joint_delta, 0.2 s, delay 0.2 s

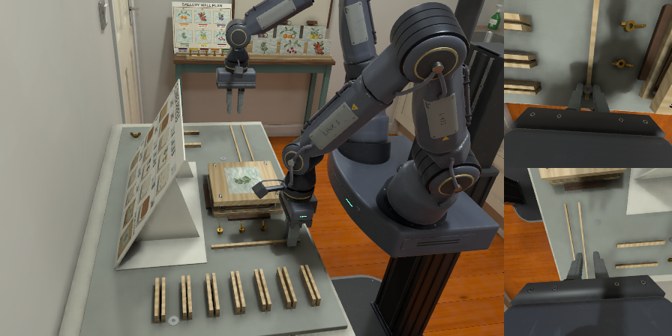R joints -30 25 -42 101 -4 56 -97, 444 -270 160, 0 0 -100, 100 1 0, 20. L joints -3 33 5 124 -44 34 46, 367 167 30, 0 1 -100, 0 -100 -1, 19. Torso joints 533. Base. Camera 619 835 656, -18 -83 -53, -98 17 7

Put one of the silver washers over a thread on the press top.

L500473518498526531483481 B500500500
